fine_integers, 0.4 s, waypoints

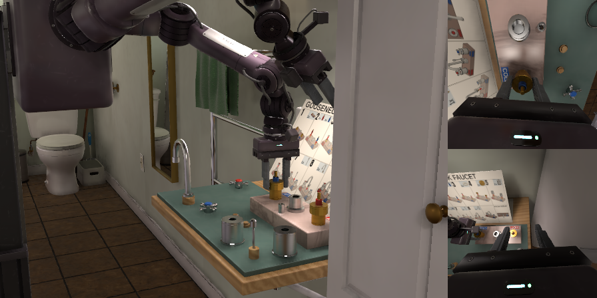R 533 -257 348, 63 4 -77, 5 -100 0, 53. L 569 7 93, 0 -1 -100, -99 15 0, 41. Base. Camera -127 -1214 522, 40 89 -23, 91 -41 -1
53294,-25693,34776,-29381,-757,-10508,5315,56857,672,9295,20399,-23771,109,4111,0,0,0

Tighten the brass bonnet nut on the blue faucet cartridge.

53248,-25672,34789,-29392,-764,-10508,5315,56808,688,9299,8733,-30178,96,3013,4,-7,2
